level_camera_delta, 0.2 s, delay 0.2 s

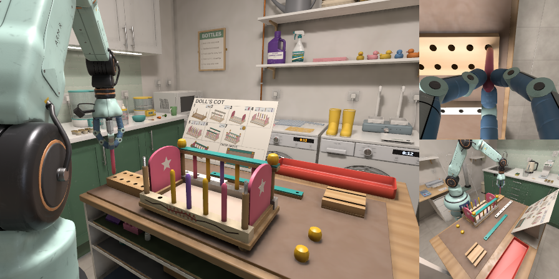R -323 202 756, 0 100 0, -44 0 90, 7, tips 0 -12 146, 9 5 147, -11 6 146. Base. Camera 354, 0 24 97, 100 1 0

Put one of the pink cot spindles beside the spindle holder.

R500526499500500499493t500506497i492495495m508495495
